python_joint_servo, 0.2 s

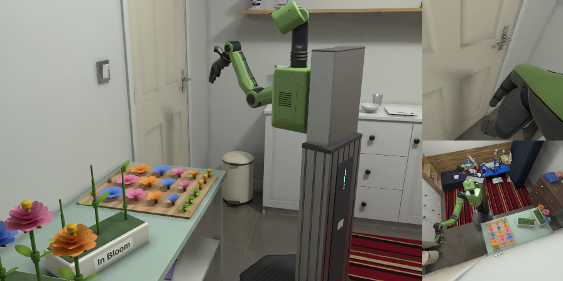R joints 66 5 85 -108 35, 705 -192 331, 20 30 -93, 85 -53 1, 15, tips 15 26 124, 15 68 126, 6 43 74, -10 40 66. Torso joints 595. Base. Camera -709 1293 643, 66 -69 -30, -72 -69 -1
arm.servo_j([1.153, 0.089, 1.485, -1.887, 0.616])
arm.gripper.move(0.015)
arm.move_thumb(0.015, 0.026, 0.124)
arm.move_index(0.015, 0.068, 0.126)
arm.move_middle(0.006, 0.043, 0.074)
arm.move_ring(-0.010, 0.040, 0.066)
torso.move(0.595)
base.move(0.000, 0.000, 0.000)

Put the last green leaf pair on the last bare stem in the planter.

arm.servo_j([1.152, 0.092, 1.489, -1.887, 0.616])
arm.move_index(0.015, 0.067, 0.126)
arm.move_middle(0.006, 0.043, 0.073)
base.move(0.000, 0.000, 0.129)
